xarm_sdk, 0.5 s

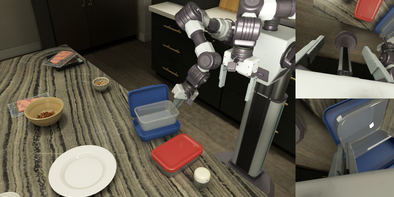R 532 -129 102, 27 -36 -90, 89 -28 37, 8. L 519 165 352, 0 0 -100, 0 -100 0, 104. Camera 1259 613 879, -50 -65 -57, -79 62 -1
right.set_servo_cartesian([532.0, -129.1, 102.2, 157.3, 13.9, 67.0])
right.set_gripper_position(62)
left.set_servo_cartesian([519.1, 164.7, 351.9, -180.0, 0.1, -0.1])
left.set_gripper_position(850)

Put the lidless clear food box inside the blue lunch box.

right.set_servo_cartesian([531.9, -129.9, 66.7, 156.7, 13.6, 66.8])
right.set_gripper_position(0)
left.set_servo_cartesian([519.0, 165.1, 351.9, -180.0, 0.1, -0.1])
